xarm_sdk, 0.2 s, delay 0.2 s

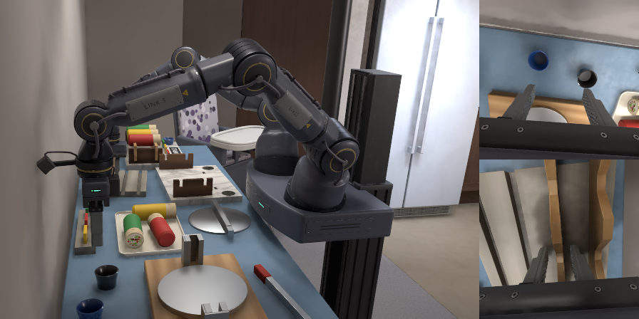R 579 -404 39, 0 0 -100, 99 -10 0, 32. L 613 320 172, 0 0 -100, 5 -100 0, 69. Base. Camera 591 1203 590, -27 -92 -29, -96 27 6
right.set_servo_cartesian([579.1, -404.1, 38.8, -180.0, -0.2, 84.1])
right.set_gripper_position(250)
left.set_servo_cartesian([613.5, 319.8, 172.3, -180.0, -0.2, 2.6])
left.set_gripper_position(534)
base.move(0.0, 0.0, 0.0)

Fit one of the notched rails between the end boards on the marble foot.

right.set_servo_cartesian([579.7, -403.6, 38.6, -180.1, -0.1, 84.1])
right.set_gripper_position(15)
left.set_servo_cartesian([613.7, 319.9, 172.1, -180.0, -0.2, 2.6])
